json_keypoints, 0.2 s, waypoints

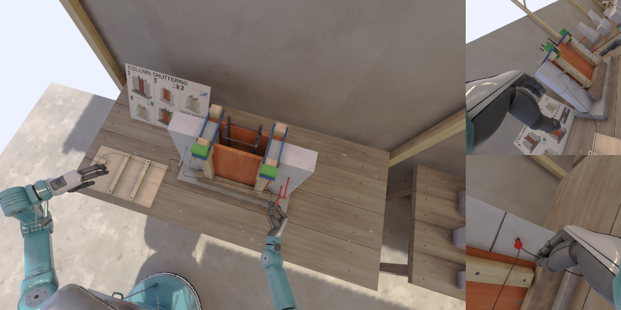R 690 -388 135, 74 66 15, 66 -66 -36, 0, tips 13 44 123, 22 47 124, 4 49 125. L 556 236 363, 50 -28 -82, -57 61 -56, 66, tips 15 -6 125, 21 -87 126, 4 -87 126. Base. Camera 459 -261 1203, 35 8 -93, 29 -96 2
{"right": {"points": [601.4, -467.1, 116.8, 683.2, -381.3, 138.1, 696.4, -394.4, 130.9], "thumb": [12.9, 43.7, 123.2], "index": [22.0, 46.5, 124.3], "middle": [3.9, 49.5, 124.6]}, "left": {"points": [495.8, 269.9, 461.7, 531.2, 262.0, 339.5, 580.2, 210.0, 387.2], "thumb": [15.4, -6.1, 124.6], "index": [21.2, -87.1, 125.8], "middle": [4.5, -86.9, 125.6]}, "base": [0.0, 0.0, 0.000]}

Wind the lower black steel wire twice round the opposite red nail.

{"right": {"points": [606.2, -488.7, 137.8, 687.6, -400.3, 130.7, 701.1, -415.1, 129.3], "thumb": [17.1, 56.5, 118.2], "index": [20.1, 38.2, 120.4], "middle": [4.3, 46.0, 122.8]}, "left": {"points": [495.9, 269.8, 461.7, 531.2, 262.0, 339.4, 580.3, 209.8, 387.3], "thumb": [15.0, -5.4, 124.6], "index": [21.2, -87.4, 125.7], "middle": [4.6, -87.0, 125.6]}, "base": [0.0, -0.1, 0.000]}
